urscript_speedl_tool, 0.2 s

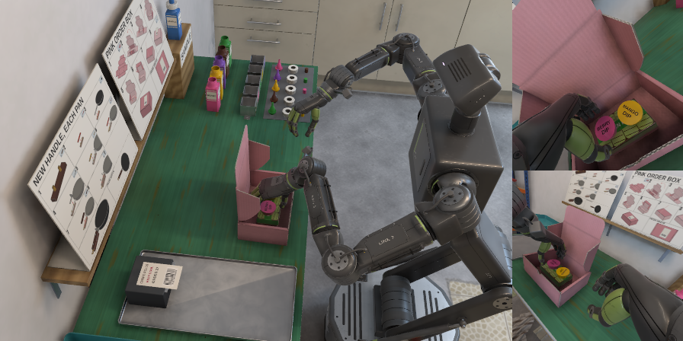R 174 1181 1319, -15 91 -38, -96 -23 -18, 26, tips 14 27 124, 21 67 125, 4 67 125, -13 68 121, -28 70 109. L 65 1267 1085, -6 100 1, 98 6 -17, 62, tips 15 -8 124, 21 -86 125, 3 -85 125, -12 -86 122, -28 -88 109. Base. Camera 2160, 1 72 69, 100 -2 0

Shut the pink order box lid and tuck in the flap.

speedl(in_tool([-0.002, 0.000, 0.000, 0.00, 0.00, 0.00]), a=5) # right
rq_move(186) # right
set_thumb([0.000, 0.000, 0.000]) # right
set_index([0.000, 0.000, 0.000]) # right
set_middle([0.000, 0.000, 0.000]) # right
set_ring([0.000, 0.000, 0.000]) # right
set_little([0.000, 0.000, 0.000]) # right
speedl(in_tool([-0.074, 0.114, -0.127, 0.00, 0.00, 0.00]), a=5) # left
rq_move(89) # left
set_thumb([0.000, 0.000, 0.000]) # left
set_index([0.000, 0.000, 0.000]) # left
set_middle([0.000, 0.000, 0.000]) # left
set_ring([0.000, 0.000, 0.000]) # left
set_little([0.000, 0.000, 0.000]) # left
set_base([0.000, 0.000, 0.00])
